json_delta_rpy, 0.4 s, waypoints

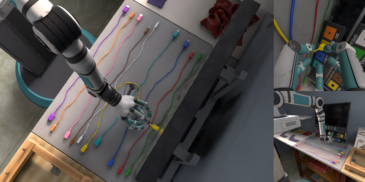R 700 -98 54, 87 -1 -50, 40 -59 70, 43, tips 0 -31 146, 28 -9 146, 17 23 146, -17 23 146, -28 -9 146. Base. Camera 748 -244 1274, -11 19 -98, 85 53 1

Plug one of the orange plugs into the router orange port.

{"arm": {"position": {"x": -56.0, "y": -20.2, "z": 42.4}, "rotation": {"roll": 0.1, "pitch": 10.2, "yaw": -9.8}, "thumb": {"thumb_x": 0.0, "thumb_y": 1.4, "thumb_z": 0.9}, "index": {"index_x": 0.7, "index_y": -0.1, "index_z": 0.3}, "middle": {"middle_x": 0.2, "middle_y": 0.4, "middle_z": 0.0}, "ring": {"ring_x": -0.2, "ring_y": 0.4, "ring_z": 0.0}, "little": {"little_x": -0.9, "little_y": -0.2, "little_z": -0.1}}, "base": {"forward": -0.1, "left": 0.1, "turn_left": 0.0}}
